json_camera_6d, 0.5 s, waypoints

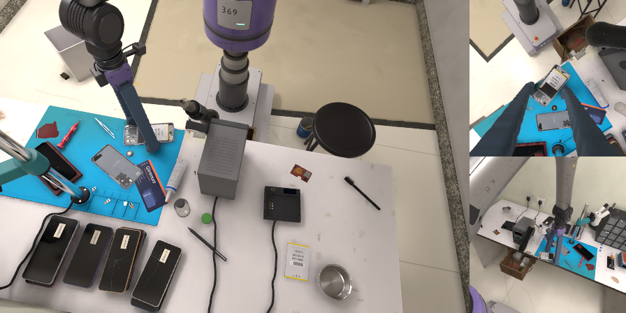R -301 -83 906, -6 44 89, 61 72 -32, 102. Camera 815, 5 -44 -90
{"arm": {"position": [-0.301, -0.083, 0.906], "rotation": [0.789, -0.527, 0.316, 0.612, 0.725, -0.317], "gripper": 0.102}}

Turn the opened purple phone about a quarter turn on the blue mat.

{"arm": {"position": [-0.288, -0.080, 0.907], "rotation": [0.503, -0.761, 0.408, 0.862, 0.475, -0.177], "gripper": 0.102}}
